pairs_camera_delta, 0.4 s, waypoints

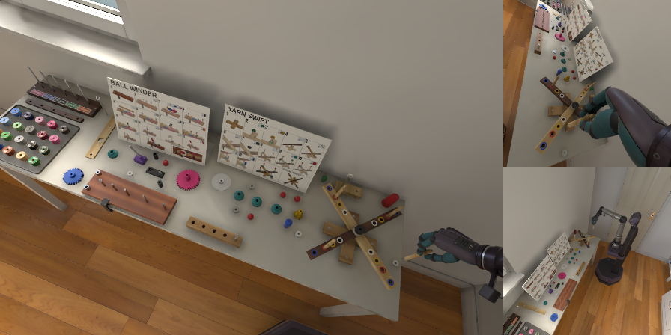R 492 243 758, -10 50 86, -58 -73 36, 4, tips 14 37 125, 23 55 126, 6 56 125, -10 42 58, -22 41 53. Base. Camera 1058, 10 -50 -86

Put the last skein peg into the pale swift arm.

position x=-2 y=+60 z=+97 rotation rx=-0.6 ry=+1.4 rz=+2.0 grip=-4 thumb thumb_x=+0 thumb_y=+6 thumb_z=-2 index index_x=+0 index_y=-3 index_z=-1 middle middle_x=+0 middle_y=-4 middle_z=-2 ring ring_x=+0 ring_y=+0 ring_z=+0 little little_x=+0 little_y=+0 little_z=+0 | base forward=+0 left=-1 turn_left=+0.0
